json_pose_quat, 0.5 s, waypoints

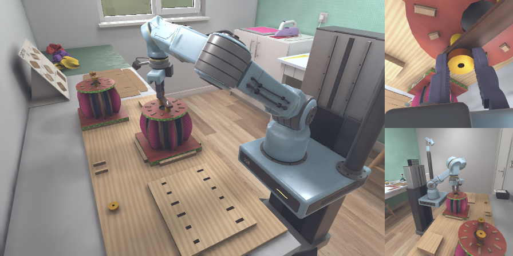R 429 -266 215, 0 0 -100, 59 80 0, 24. Base. Camera 677 475 540, -38 -76 -53, -89 45 0
{"arm": {"position": [0.429, -0.266, 0.215], "rotation": [0.000, 0.312, 0.950, -0.001], "gripper": 0.024}, "base": [0.000, 0.000, 0.000]}

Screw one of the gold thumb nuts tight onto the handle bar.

{"arm": {"position": [0.426, -0.263, 0.215], "rotation": [0.000, 0.471, 0.882, 0.000], "gripper": 0.039}}
